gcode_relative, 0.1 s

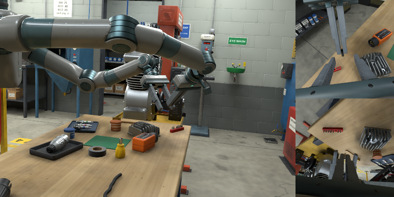R 740 -246 142, -15 69 -71, -97 -24 -2, 6. L 731 -221 118, 15 -69 -71, -98 -21 0, 59. Base. Camera 200 -1327 352, 37 92 -16, 93 -36 6

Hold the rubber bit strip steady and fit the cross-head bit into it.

T1 G91 G1 X4.4 Y2.0 Z-4.5 A-2.4 B-4.3 C5.5 S0.0
T2 G91 G1 X6.0 Y2.3 Z-4.1 A-0.9 B-0.4 C0.9 S69.8
